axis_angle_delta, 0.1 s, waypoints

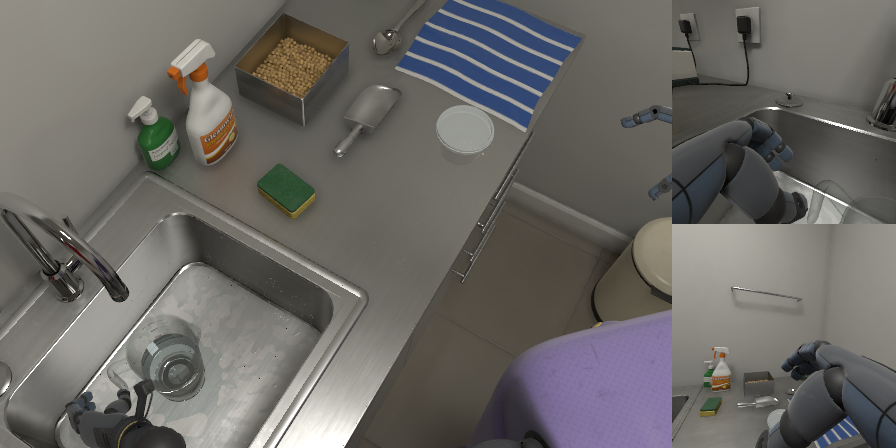R 422 -87 1240, 23 71 -66, 91 8 41, 83, tips 17 -11 104, 26 92 107, 7 92 107. L 371 747 900, 69 1 -73, 1 -100 -1, 38, tips 17 -13 105, 26 -66 107, 7 -66 107. Camera 1 451 1998, 48 -12 -87, -23 -97 0

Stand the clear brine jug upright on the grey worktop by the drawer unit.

right position: 0.1 0.0 0.0; rotation: 0.67 -0.74 -0.04 0.1
left position: 0.2 0.0 -0.2; gripper: 3.8; thumb: 0.0 -0.1 0.0; middle: 0.0 0.0 0.0
